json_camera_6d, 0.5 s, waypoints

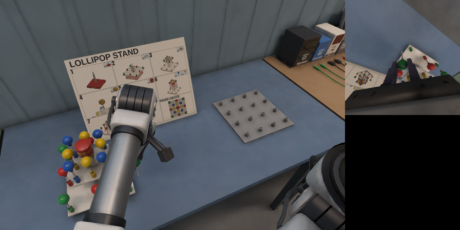R -97 122 570, -14 64 76, -40 66 -63, 26. Base. Camera 636, -2 -70 -72
{"arm": {"position": [-0.097, 0.122, 0.570], "rotation": [0.905, 0.393, -0.165, -0.403, 0.662, -0.632], "gripper": 0.026}, "base": [0.000, 0.000, 0.000]}

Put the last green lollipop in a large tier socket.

{"arm": {"position": [-0.123, 0.150, 0.564], "rotation": [0.897, 0.407, -0.175, -0.419, 0.651, -0.633], "gripper": 0.023}, "base": [0.000, 0.000, 0.000]}
